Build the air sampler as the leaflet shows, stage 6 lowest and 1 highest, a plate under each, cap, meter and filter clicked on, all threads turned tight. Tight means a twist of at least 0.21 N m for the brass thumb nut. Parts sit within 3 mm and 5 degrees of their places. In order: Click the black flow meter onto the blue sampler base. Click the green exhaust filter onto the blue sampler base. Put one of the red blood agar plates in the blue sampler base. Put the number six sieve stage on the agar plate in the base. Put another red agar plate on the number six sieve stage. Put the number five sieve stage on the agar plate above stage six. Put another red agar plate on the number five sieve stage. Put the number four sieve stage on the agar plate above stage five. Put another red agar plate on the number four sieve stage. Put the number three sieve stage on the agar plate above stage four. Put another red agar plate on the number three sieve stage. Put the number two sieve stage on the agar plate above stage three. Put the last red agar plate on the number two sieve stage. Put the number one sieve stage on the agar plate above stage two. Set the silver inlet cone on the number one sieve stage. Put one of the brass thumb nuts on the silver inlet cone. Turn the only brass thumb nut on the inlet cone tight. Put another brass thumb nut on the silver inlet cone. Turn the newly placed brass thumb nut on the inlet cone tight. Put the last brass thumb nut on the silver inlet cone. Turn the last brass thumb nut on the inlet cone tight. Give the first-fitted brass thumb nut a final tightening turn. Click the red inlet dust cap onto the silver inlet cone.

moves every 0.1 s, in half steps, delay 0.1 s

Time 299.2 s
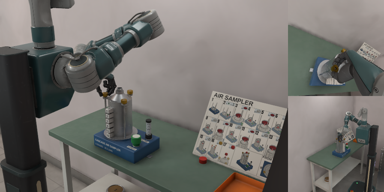C521 R455628602499600500591501541019t514530624i524563625m506565625r490541557l479540552e505546565

R496500498498604500500t503514496i498493498m500492497l500501499e452502535
R496498498500606500500t503516496i499492498m500491497r500501499e460490523
R498498500500606500500t503519494i499490497m500490496r500502499
R498500500500604502500t503521493i498488496m500489496
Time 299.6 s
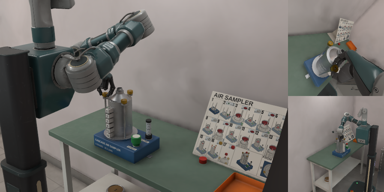C521 R455628602500600500594500467020t515530624i524564625m506566625r490542556l478541551e495547573

R498500500500604502500t502519494e506520506
R498500500500604500500t502518494i498489497
R498500500500604500500i498490497
R498500498500604502500t502512497i499493498m500492498
